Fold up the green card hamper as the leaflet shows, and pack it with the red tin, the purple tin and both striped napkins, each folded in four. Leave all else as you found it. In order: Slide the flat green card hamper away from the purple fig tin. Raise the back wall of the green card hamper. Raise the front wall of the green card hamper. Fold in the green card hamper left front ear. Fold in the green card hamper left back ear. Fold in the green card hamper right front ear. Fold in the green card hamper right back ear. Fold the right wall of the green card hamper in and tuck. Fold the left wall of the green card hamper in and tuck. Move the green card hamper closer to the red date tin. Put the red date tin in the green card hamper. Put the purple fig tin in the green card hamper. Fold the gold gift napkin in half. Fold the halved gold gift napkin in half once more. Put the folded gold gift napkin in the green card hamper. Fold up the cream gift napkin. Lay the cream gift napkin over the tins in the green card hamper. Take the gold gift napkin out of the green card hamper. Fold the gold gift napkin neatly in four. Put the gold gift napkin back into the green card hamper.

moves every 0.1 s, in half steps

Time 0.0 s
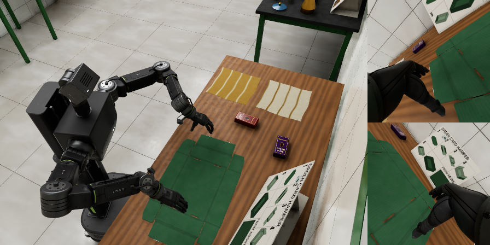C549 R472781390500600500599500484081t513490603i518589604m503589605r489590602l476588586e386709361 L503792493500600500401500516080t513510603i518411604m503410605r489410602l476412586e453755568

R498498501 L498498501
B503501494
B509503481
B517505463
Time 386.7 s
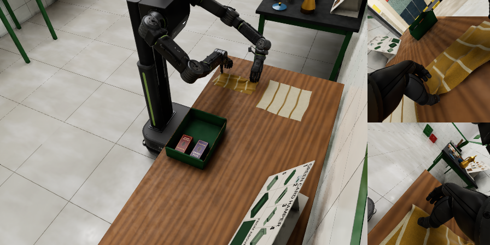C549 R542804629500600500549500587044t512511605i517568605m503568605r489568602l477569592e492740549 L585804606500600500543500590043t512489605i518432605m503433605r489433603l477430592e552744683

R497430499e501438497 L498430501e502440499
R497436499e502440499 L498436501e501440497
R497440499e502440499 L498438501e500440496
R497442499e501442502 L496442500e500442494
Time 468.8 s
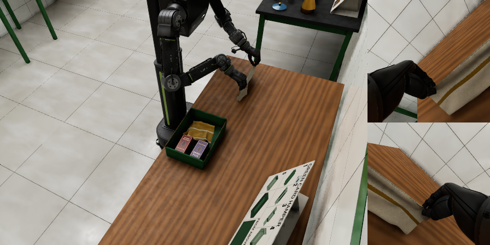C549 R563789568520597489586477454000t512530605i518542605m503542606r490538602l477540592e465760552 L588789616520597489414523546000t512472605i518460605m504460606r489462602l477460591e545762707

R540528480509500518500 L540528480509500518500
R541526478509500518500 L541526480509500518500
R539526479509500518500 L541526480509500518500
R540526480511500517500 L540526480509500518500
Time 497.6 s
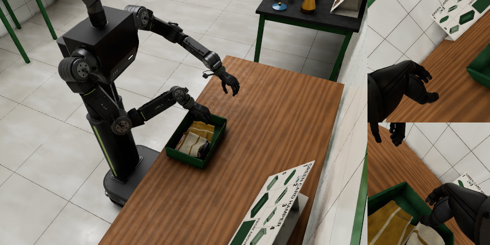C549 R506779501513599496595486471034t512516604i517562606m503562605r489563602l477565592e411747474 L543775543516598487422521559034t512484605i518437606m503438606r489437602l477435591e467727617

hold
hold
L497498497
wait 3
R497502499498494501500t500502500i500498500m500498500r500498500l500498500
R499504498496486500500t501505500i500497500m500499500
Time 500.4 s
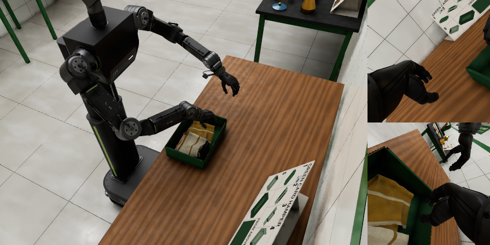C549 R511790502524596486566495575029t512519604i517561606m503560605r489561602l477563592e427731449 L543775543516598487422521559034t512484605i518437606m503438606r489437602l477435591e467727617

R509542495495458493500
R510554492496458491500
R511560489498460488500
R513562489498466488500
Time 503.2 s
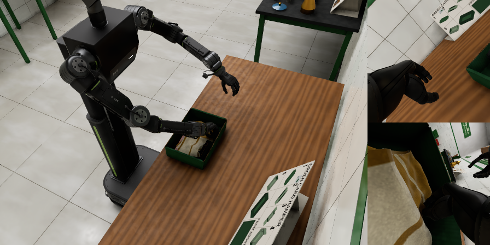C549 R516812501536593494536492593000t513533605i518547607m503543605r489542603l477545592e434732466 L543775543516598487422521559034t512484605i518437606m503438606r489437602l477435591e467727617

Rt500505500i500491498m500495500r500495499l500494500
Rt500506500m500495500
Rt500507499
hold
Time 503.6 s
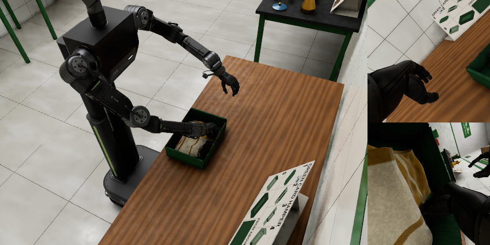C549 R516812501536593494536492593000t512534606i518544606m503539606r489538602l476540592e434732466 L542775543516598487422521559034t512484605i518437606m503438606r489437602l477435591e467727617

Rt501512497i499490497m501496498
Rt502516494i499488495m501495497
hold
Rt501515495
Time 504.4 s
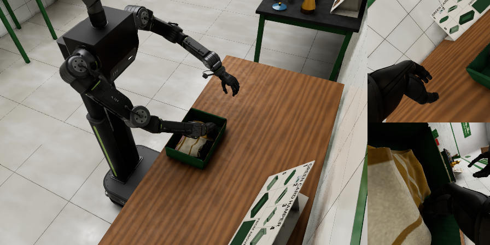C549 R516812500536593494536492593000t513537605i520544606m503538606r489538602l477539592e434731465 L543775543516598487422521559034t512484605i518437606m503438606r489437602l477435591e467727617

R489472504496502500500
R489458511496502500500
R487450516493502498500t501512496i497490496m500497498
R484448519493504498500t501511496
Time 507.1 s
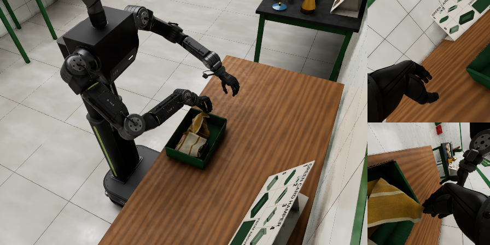C549 R510775513544587477545501589000t511537605i518543606m503539606r489538602l477539592e432725447 L543775543516598487422521559034t512484605i518437606m503438606r489437602l477435591e467727617

R491414514494502483500t502513495i498490496e506484489
R491412510491502482500t503514495
R493412509490502480500
R492414507490500480500
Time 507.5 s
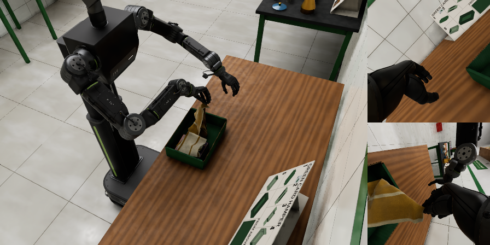C549 R509761514552581473546500589000t511537605i519543606m502539606r489538602l477539592e433723445 L543775543516598487422521559034t512484605i518437606m503438606r489437602l477435591e467727617

R494414507490500480500
R495414504490500480500t502513496
R497414503490500480500t502511496i498491496
R500414500490500480500t502508498i498493497m501498499
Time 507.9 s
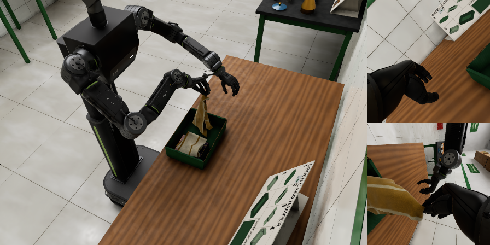C549 R509747515561573469546500589000t511537605i519543606m502539606r489538602l477539592e434720444 L543775543516598487422521559034t512484605i518437606m503438606r489437602l477435591e467727617

R503414497490500480500
R508414493491500482500
R511414489491500482500
R515416488491500482500
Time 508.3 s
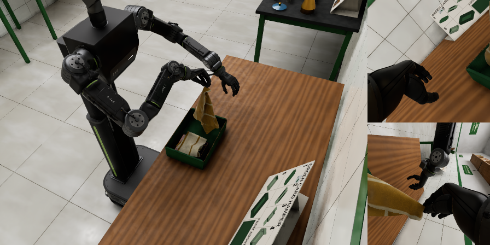C549 R511733514568565465545500589000t511537605i518544606m503540606r489538602l477539592e437716443 L543775543516598487422521559034t512484605i518437606m503438606r489437602l477435591e467727617

R514416486491500482500e522458491
R514416486491500482500e522456491
R514416486491500482500e521458492
R515420488491500482500e519458495
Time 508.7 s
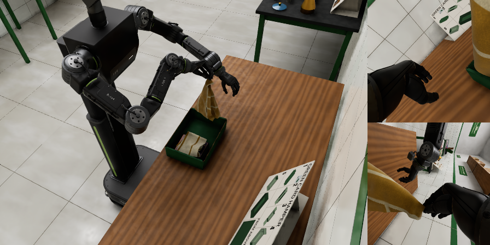C549 R514720512574556462545500589000t511537605i518544606m503540606r489538602l477539592e441709442 L543775543516598487422521559034t512484605i518437606m503438606r489437602l477435591e467727617

R515422488491500482500
R511430489492500484500
R509440490492500486500
R504458494
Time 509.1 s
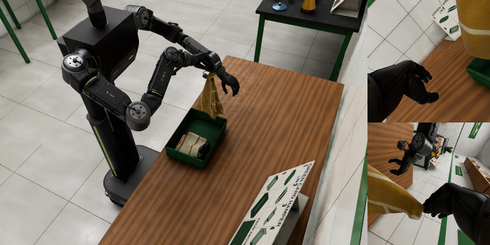C549 R517709510578548460545500589000t511537605i518544606m503540606r489538602l477539592e443703441 L543775543516598487422521559034t512484605i518437606m503438606r489437602l477435591e467727617

R500476496
hold
hold
hold
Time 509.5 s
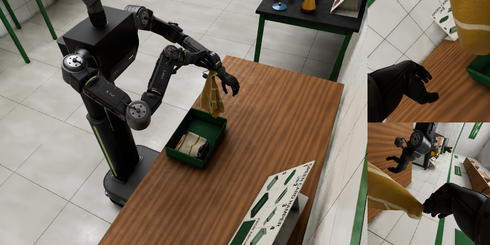C549 R517707510579547460545500589000t511537605i518544606m503540606r489538602l477539592e444702441 L543775543516598487422521559034t512484605i518437606m503438606r489437602l477435591e467727617

hold
hold
hold
R497500497
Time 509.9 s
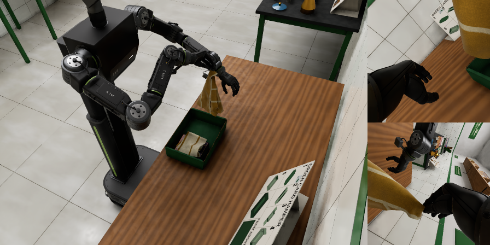C549 R517707510579547460545500589000t511537605i518544606m503540606r489538602l477539592e444702441 L543775543516598487422521559034t512484605i518437606m503438606r489437602l477435591e467727617

hold
hold
hold
hold
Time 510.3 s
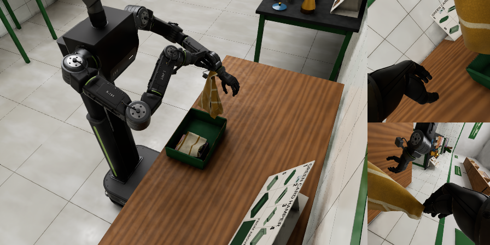C549 R517707510579547460545500589000t511537605i518544606m503540606r489538602l477539592e443702440 L543775543516598487422521559034t512484605i518437606m503438606r489437602l477435591e467727617

hold
hold
hold
hold
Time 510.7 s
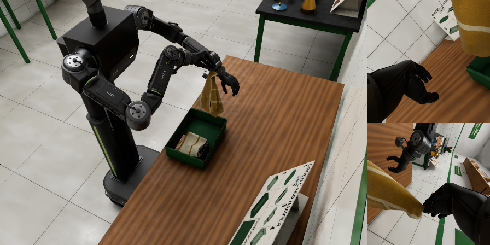C549 R517707510579547460545500589000t511537605i518544606m503540606r489538602l477539592e443702440 L543775543516598487422521559034t512484605i518437606m503438606r489437602l477435591e467727617

hold
hold
hold
hold
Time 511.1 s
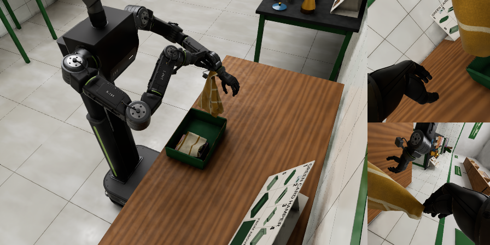C549 R517707510579547460545500589000t511537605i518544606m503540606r489538602l477539592e443702440 L543775543516598487422521559034t512484605i518437606m503438606r489437602l477435591e467727617

hold
hold
hold
hold
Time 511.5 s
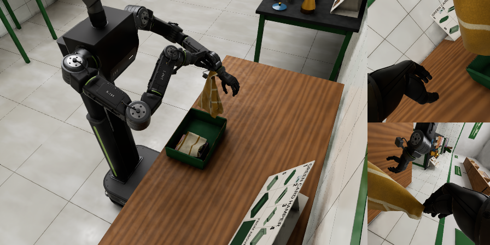C549 R517707510579547460545500589000t511537605i518544606m503540606r489538602l477539592e443702440 L543775543516598487422521559034t512484605i518437606m503438606r489437602l477435591e467727617

hold
hold
hold
hold
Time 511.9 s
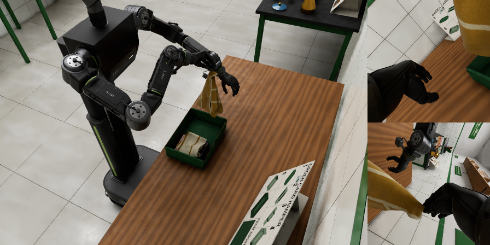C549 R517707510579547460545500589000t511537605i518544606m503540606r489538602l477539592e443702440 L543775543516598487422521559034t512484605i518437606m503438606r489437602l477435591e467727617

hold
hold
hold
hold
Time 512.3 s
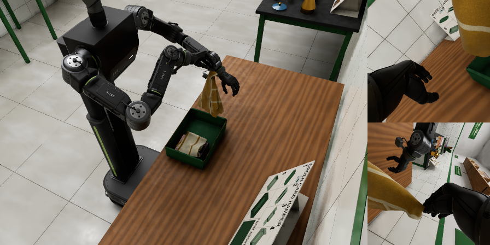C549 R517707510579547460545500589000t511537605i518544606m503540606r489538602l477539592e443702440 L543775543516598487422521559034t512484605i518437606m503438606r489437602l477435591e467727617

hold
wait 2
B500503500
B500509500
B500517500
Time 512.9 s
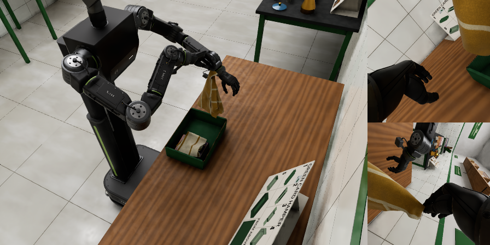C549 R517707510579547460545500589000t511537605i518544606m503540606r489538602l477539592e444702442 L543775543516598487422521559034t512484605i518437606m503438606r489437602l477435591e468727618

B500524500
B500531500
B500538500
B500544500
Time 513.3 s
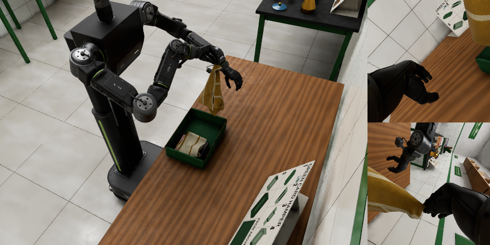C549 R523707522579547460545500589000t511537605i518544606m503540606r489538602l477539592e450702453 L549775555516598487422521559034t512484605i518437606m503438606r489437602l477435591e474727630

B500549500
B499553500
B499557500
R496498501 B500559500
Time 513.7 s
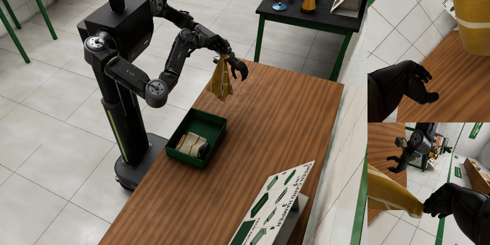C549 R533707542579547460545500589000t511537605i518544606m503540606r489538602l477539592e460702473 L559775575516598487422521559034t512484605i518437606m503438606r489437602l477435591e484727649

B500561500
B500563500
B500564500
B500563500
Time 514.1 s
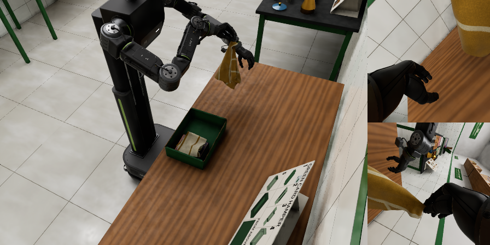C549 R546707565579547460545500589000t511537605i518544606m503540606r489538602l477539592e472702496 L571775598516598487422521559034t512484605i518437606m503438606r489437602l477435591e496727673

B500561500
B500558499
B499554499
B499550500
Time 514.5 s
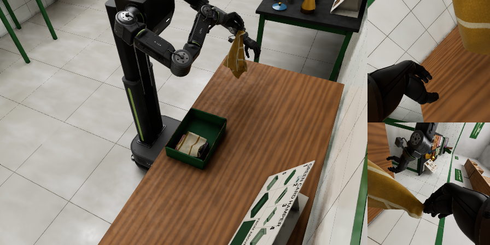C549 R557707588578547459546501589000t511537605i518544606m503540606r489538602l477539592e483702518 L583776621516598487422521559034t512484605i518437606m503438606r489437602l477435591e507727695

B500546501
B500541500
B500534500
B500527500
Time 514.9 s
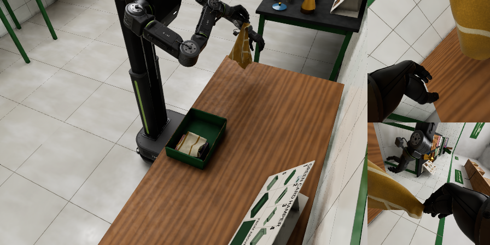C549 R565707603578547460546501589000t511537605i518544606m503540606r489538602l477539592e491702533 L591776636516598487422521559034t512484605i518437606m503438606r489437602l477435591e515727710

B500521500
B500514500
hold
hold
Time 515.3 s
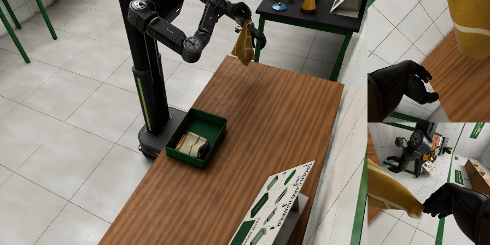C549 R568707609579547460546501589000t511537605i518544606m503540606r489538602l477539592e494702539 L594776642516598487422521559034t512484605i518437606m503438606r489437602l477435591e518727716

hold
hold
hold
hold
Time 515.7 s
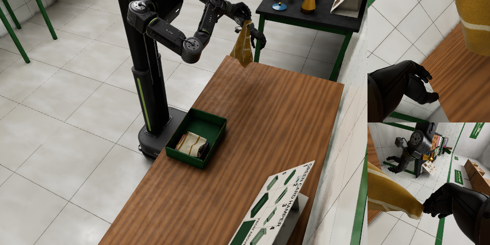C549 R568707608579547460545500589000t511537605i518544606m503540606r489538602l477539592e494702539 L593775641516598487422521559034t512484605i518437606m503438606r489437602l477435591e518727716

hold
hold
hold
R492500490500496500500 L497494493497502503500
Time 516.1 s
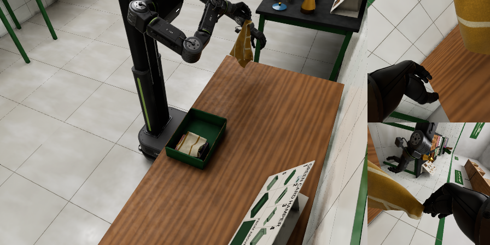C549 R568707609579547460545500589000t511537605i518544606m503540606r489538602l477539592e494702539 L594775642516598487422521559034t512484605i518437606m503438606r489437602l477435591e518727716

R491502487500490500500 L498492490494502507500
R485502478500484500500 L501488485489504511500
R482504470500478500500 L501484480489504515500
R479506463500474500500 L501480476484506519500
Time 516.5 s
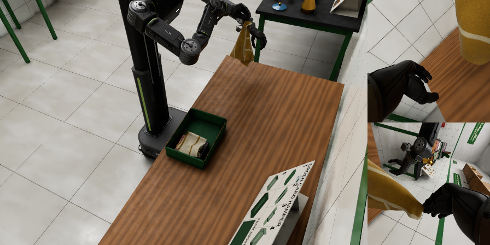C549 R566708606581547465539501592000t511537605i518544606m503540606r489538602l477539592e491702534 L594774639511598483422519560034t512484605i518437606m503438606r489437602l477435591e520725716

R477508457500470500500i499491497 L500478472483508522500
R475508456500468500500 L501478470479508523500
R474508454500468500500 L503478469479508523500
R474508454500468500500t502510497m501496498 L504478471479508523500
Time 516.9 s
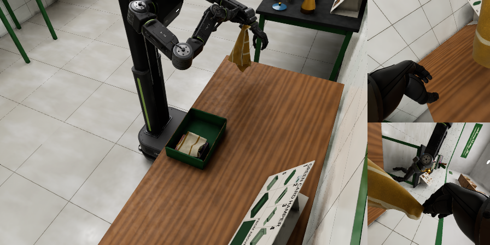C549 R563709600586547479523501597000t511536605i519543606m503539606r489538602l477539592e483699524 L594771635498596473422516561034t512484605i517437606m503438606r489437602l477435591e525723714

R476506454500466500500t502511497i498491497 L503478469479508523500
R475508452500466500500t502512496 L503476469479508523500
R475506452503466501500t503514495i499490496 L502476467479508523500
R473508452503466501500t503515495m500495497 L502478467479508523500
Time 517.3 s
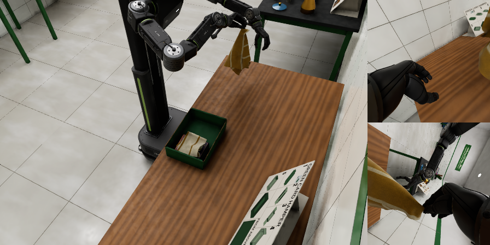C549 R560711593588547495505501600000t511536605i518543606m503540606r489538602l477539592e474692515 L594768629484591462423513563034t512484605i518437606m503438606r489437602l477435591e528723710

R476508454501466502500 L503478469479508523500
R477506451500468500500e464408469 L503478469479508523500
R481506450500470500500t502514495 L503478469479508523500
R481506450502470499500 L500480468480510525500
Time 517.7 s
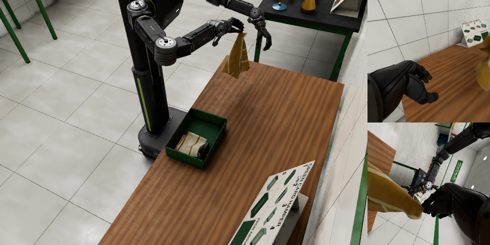C549 R556712586587547511486501599000t511537605i521542606m502538605r489538602l477539592e468680509 L595765624471583453425510565034t512484605i518437606m503438606r489437602l477435591e531724705

R479506452502468499500 L500480466480508525500
R476506455502466499500 L498480460480508525500
R475506456502464499500 L492480452479508523500
R475506456502464499500 L486480446481506522500
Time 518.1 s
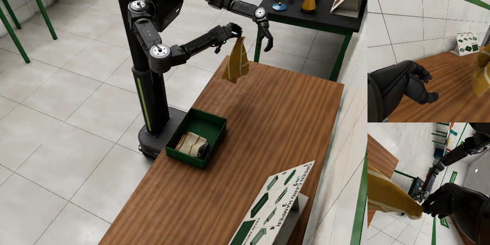C549 R553714579584547527469501595000t511538605i521542606m502538605r489538602l477539592e461689508 L594761618457573446427507568034t512484605i517437606m503438606r489437602l477435591e534726697

R476506455502466499500 L479482440481506522500
R478508455500466500500e494520502 L473484435483506522500
R479508457500466500500e499512503 L470486434484506521500
R480508459500466500500 L468486433484504521500
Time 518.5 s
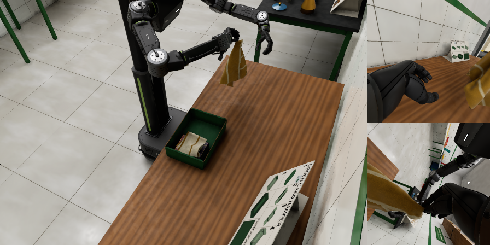C549 R549715573578547542452500588000t511538605i521542606m502538605r489538602l477539592e459694508 L591759608447561441428505570034t512484605i518437606m503438606r489437602l477435591e535728690

R480506460500468500500 L470486434486504520500
R482508464500472500500i496491496 L468486433486504520500
R483506468500476500500 L468486433486504518500
R485506472498478501500 L469488437486504518500
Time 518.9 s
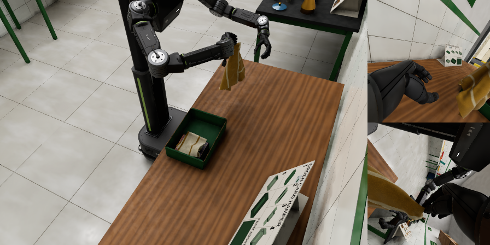C549 R546716567570546555438500579000t510538605i518543606m502539606r489538602l477539592e460695508 L586756597439550438430502571034t512484605i518437606m503438606r489437602l477435591e535730683

R487504477498482501500t503511496m501496498 L471488441486504518500
R490502485498488501500t503510497i499491497 L474488444487504516500
Rt503507498i500493497m501497498 L476490449489504515500
L479490457490502512500
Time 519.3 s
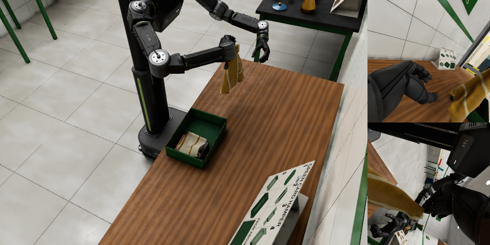C549 R545717564565547560432500574000t510538605i518542606m502539606r489538602l477539592e461695509 L582754587434540437431501573034t512484605i517437606m503438606r489437602l477435591e535731676

Rm501497499 L482492464493502509500
L487494477494502507500
L491496488
hold
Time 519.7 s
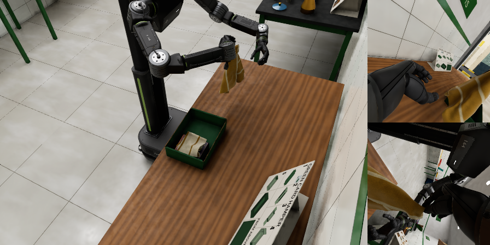C549 R545717564565547560432500573000t511538605i519543605m502540606r489538602l477539592e461695509 L580753583431534436432500573034t512484605i518437606m503438606r489437602l477435591e535732672

hold
hold
hold
hold
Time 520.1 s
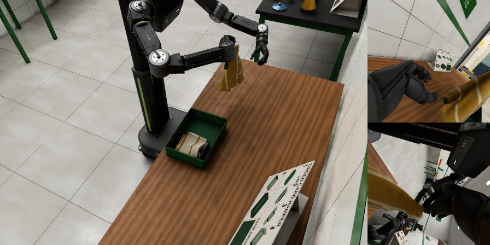C549 R545717564565547560432500573000t511538605i519543605m502540606r489538602l477539592e461695509 L579753582431534436432500573034t512484605i518437606m503438606r489437602l477435591e534732672

R500500504 L499498503
L500498504
hold
hold
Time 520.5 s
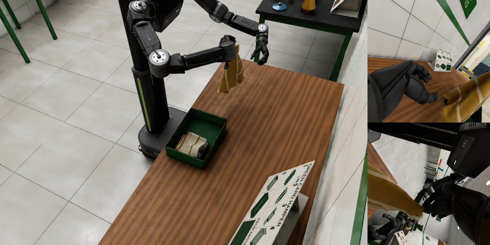C549 R545717564565547560432500573000t511538605i519543605m502540606r489538602l477539592e461695509 L580753583431534436432500573034t512484605i518437606m503438606r489437602l477435591e534732672

hold
hold
hold
hold
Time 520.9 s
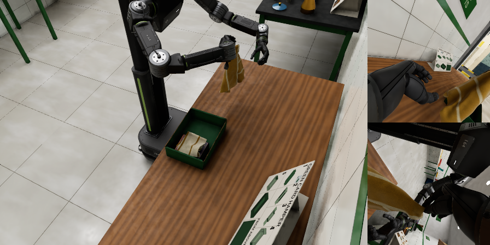C549 R545717564565547560432500573000t511538605i519543605m502540606r489538602l477539592e461695509 L580753583431534436432500573034t512484605i518437606m503438606r489437602l477435591e534732672

hold
hold
hold
hold
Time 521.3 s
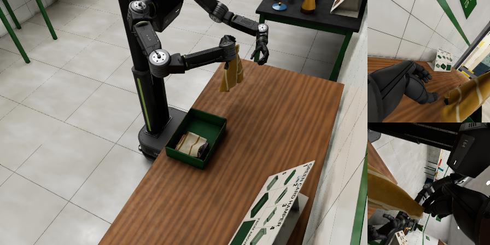C549 R545717564565547560432500574000t511538605i519543605m502540606r489538602l477539592e461695509 L580753583431534436432500573034t512484605i518437606m503438606r489437602l477435591e534732672

hold
hold
hold
hold
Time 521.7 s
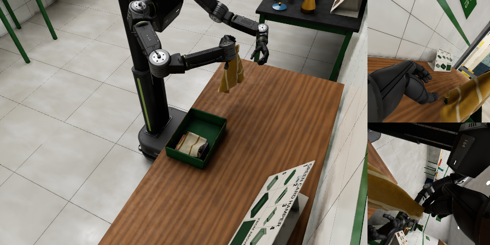C549 R545717564565547560432500574000t511538605i519543605m502540606r489538602l477539592e461695509 L580753583431534436432500573034t512484605i518437606m503438606r489437602l477435591e534732672

hold
hold
hold
hold
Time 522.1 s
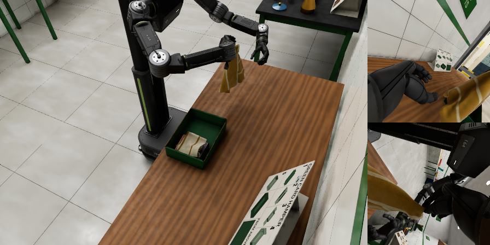C549 R545717564565547560432500574000t511538605i519543605m502540606r489538602l477539592e461695509 L580753583431534436432500573034t512484605i518437606m503438606r489437602l477435591e534732672

hold
hold
hold
hold
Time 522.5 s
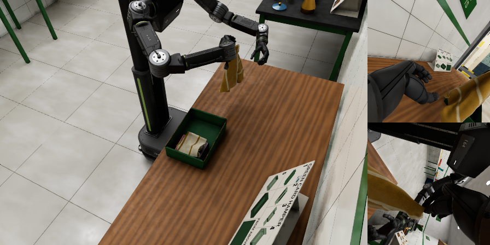C549 R545717564565547560432500574000t511538605i519543605m502540606r489538602l477539592e461695509 L580753583431534436432500573034t512484605i518437606m503438606r489437602l477435591e534732672

hold
hold
L488502496500496500500
L479504489500490500500e488510513
L465506481500486500500
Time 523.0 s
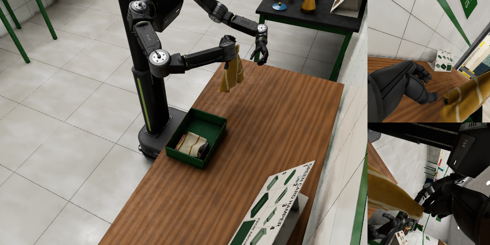C549 R545717564565547560432500574000t511538605i519543605m502540606r489538602l477539592e461695509 L579754582432534435431500572034t512484605i518437606m503438606r489437602l477435591e534733673

L456508476500482500500
L453510473500480500500
L450512470500480500500
L451512467500484500500
